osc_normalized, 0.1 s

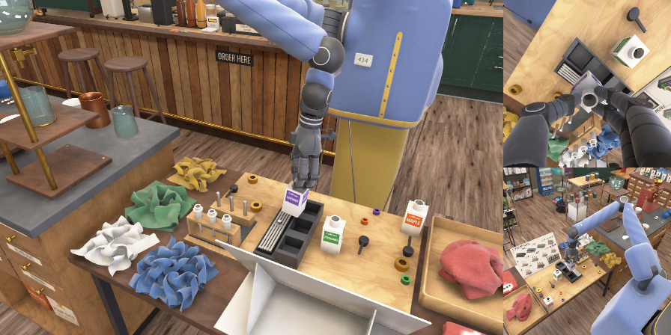R 685 -93 198, 9 -8 -99, 78 63 2, 15, tips 0 -19 176, 15 21 178, -15 18 177. Base. Camera 1486 166 803, -74 -38 -56, -45 89 -1

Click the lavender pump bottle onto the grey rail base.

[0.036, 0.045, -0.034, -0.013, 0.001, 0.039, 0.99, 0.000, 0.000, 0.000, 0.000, 0.000, 0.000, 0.000, 0.000, 0.000, 0.000, 0.000, 0.000]
